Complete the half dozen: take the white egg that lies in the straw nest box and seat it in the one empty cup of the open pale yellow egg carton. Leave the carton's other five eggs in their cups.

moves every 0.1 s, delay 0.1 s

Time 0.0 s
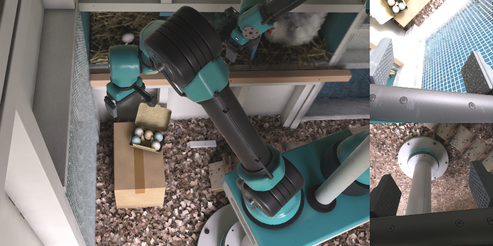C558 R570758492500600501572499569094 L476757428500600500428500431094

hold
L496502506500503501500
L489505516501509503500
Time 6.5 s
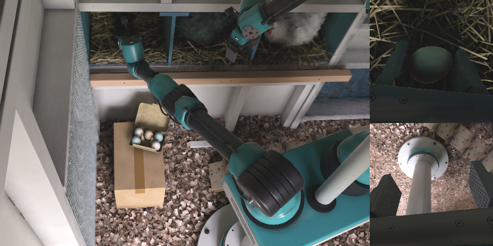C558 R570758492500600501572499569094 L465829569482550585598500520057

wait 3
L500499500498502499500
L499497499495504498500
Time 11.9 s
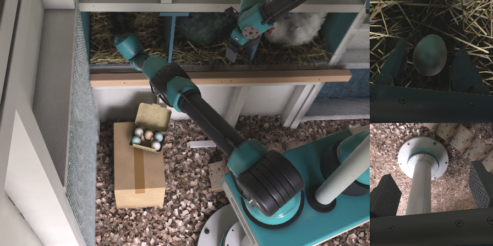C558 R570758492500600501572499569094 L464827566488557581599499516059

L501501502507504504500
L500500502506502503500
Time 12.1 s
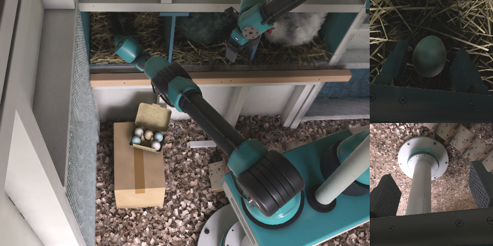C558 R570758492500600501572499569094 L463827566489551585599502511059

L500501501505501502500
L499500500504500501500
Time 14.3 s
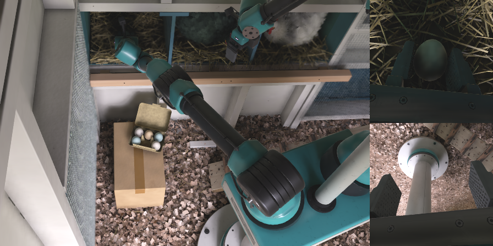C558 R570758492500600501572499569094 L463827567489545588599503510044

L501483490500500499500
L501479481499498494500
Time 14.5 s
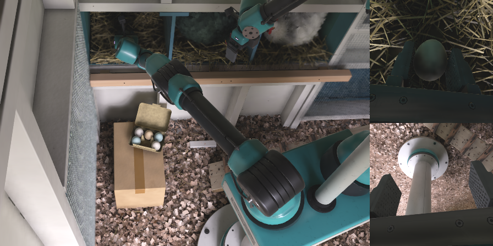C558 R570758492500600501572499569094 L463824566489545589599503510044

L501477473498494489500
L499478464497489481500
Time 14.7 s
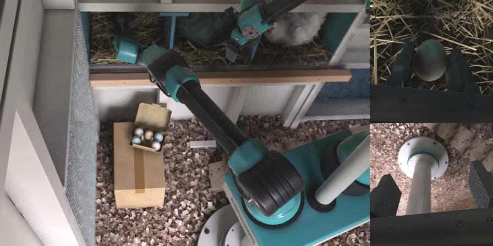C558 R570758492500600501572499569094 L463819561490546588599497513044

L498485458495484474500
L497491453492481472500
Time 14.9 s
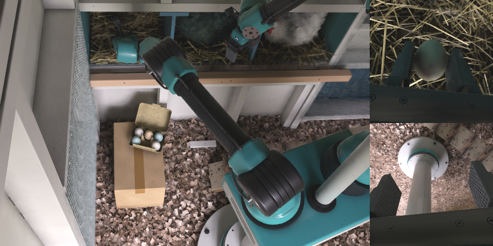C558 R570758492500600501572499569094 L463815553489550586596483523044

L499496451490479472500
L501501448488478472500
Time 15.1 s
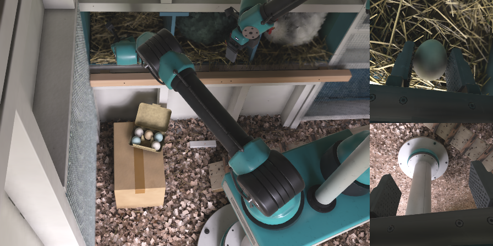C558 R570758492500600501572499569094 L463813543488557581586465538044

L505505448488478472500
L509509447488477473500
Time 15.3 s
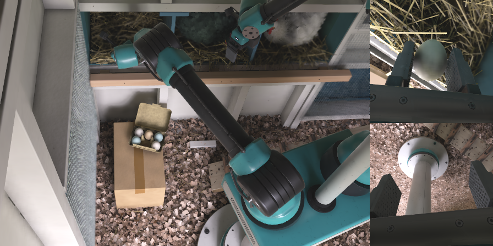C558 R570758492500600501572499569094 L463813532488566574570453554044

L512513447487477474500
L514518449487477474500
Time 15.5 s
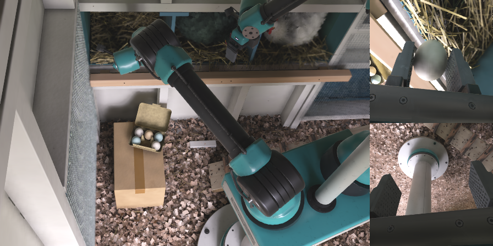C558 R570758492500600501572499569094 L466816520489574566550447568044

L514524449488476475500
L515534452488475476500
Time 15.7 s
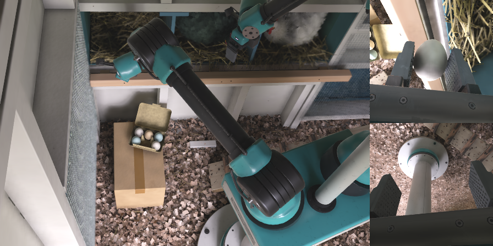C558 R570758492500600501572499569094 L469820510494582557527446580044

L516542456488474476500
L516550463489474477500
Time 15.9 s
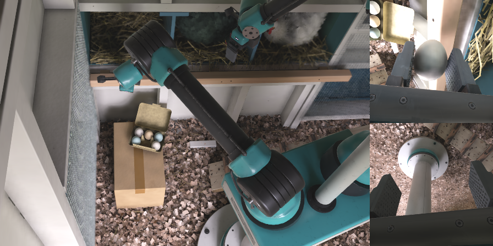C558 R570758492500600501572499569094 L472827500498587550502450587044

L513555468489474479500
L513556474489475481500
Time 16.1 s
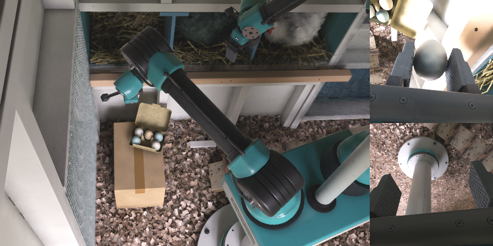C558 R570758492500600501572499569094 L476839492504590543477459588044

L515557477488475482500
L516558481490474484500
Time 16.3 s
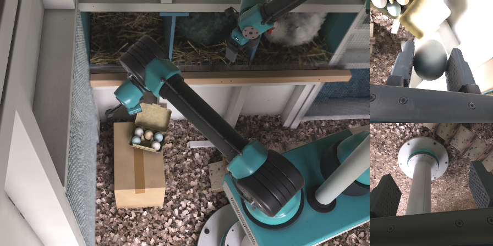C558 R570758492500600501572499569094 L479851486510593536455472585044

L516557484492472485500
L516552487493470486500
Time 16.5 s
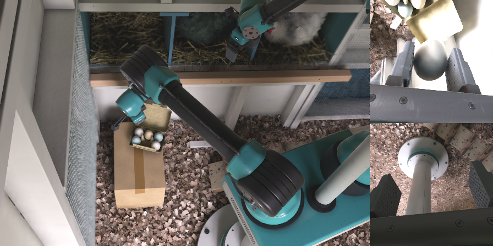C558 R570758492500600501572499569094 L482864482514594532436484575044

L514544490494471488500
L512541492495473489500
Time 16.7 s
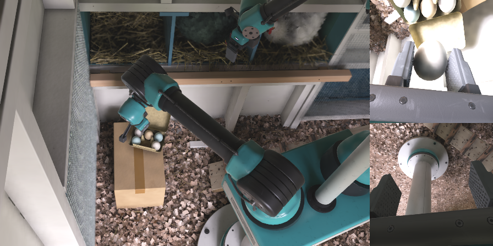C558 R570758492500600501572499569094 L486874480517594530420495560044

L510535496497477491500
L507532498498483494500
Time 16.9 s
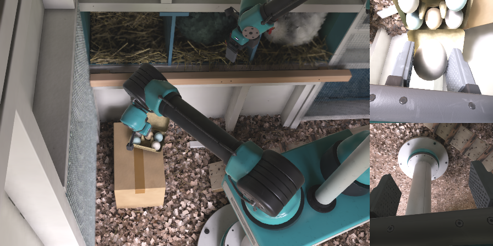C558 R570758492500600501572499569094 L488882479518593531410503543044

L504529499499490496500
L502524499499495498500
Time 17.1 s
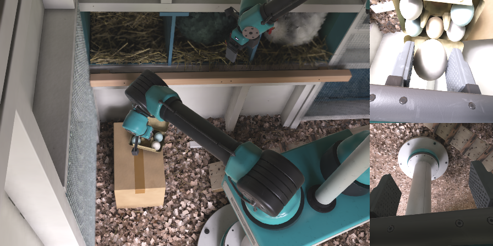C558 R570758492500600501572499569094 L489889478518593532406507533044

L501518499
L500509500
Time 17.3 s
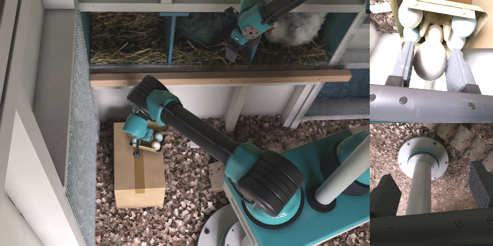C558 R570758492500600501572499569094 L490894478519593531405509530044

hold
hold
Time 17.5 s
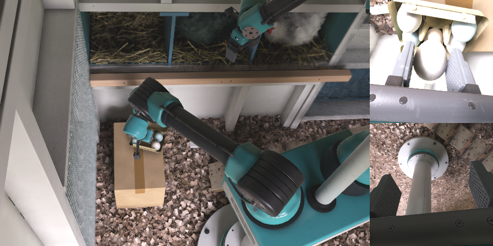C558 R570758492500600501572499569094 L490896478519593531405509530044

hold
L501503503501496501500
L502506505503492501500
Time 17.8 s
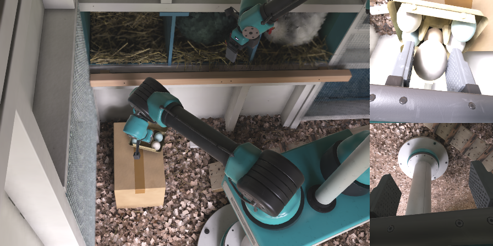C558 R570758492500600501572499569094 L490896478519593531405509530044

L503511505503493501500
L502515504502495501500
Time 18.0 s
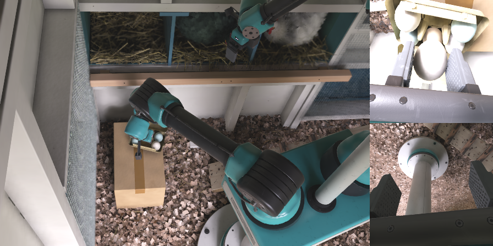C558 R570758492500600501572499569094 L490897479516593534403507525044

L502516503501497500500
L501516501
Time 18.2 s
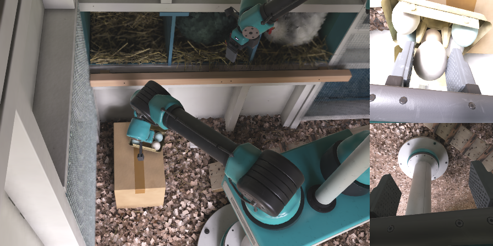C558 R570758492500600501572499569094 L491900480514592536402506521044

L500514501
L500513500
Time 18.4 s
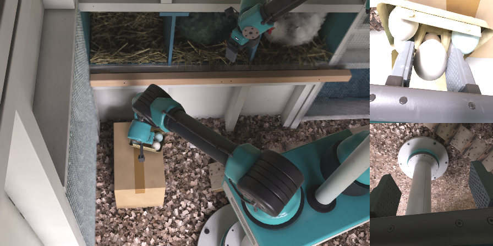C558 R570758492500600501572499569094 L491904480514592537402507520044

L499510500
L500509500
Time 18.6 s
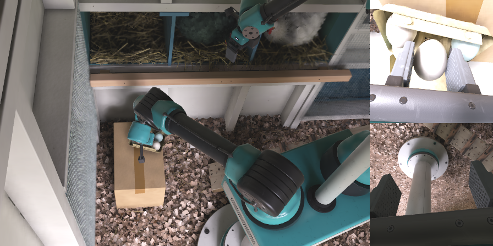C558 R570758492500600501572499569094 L491907480514592537402507520044

L500506501
L501505500
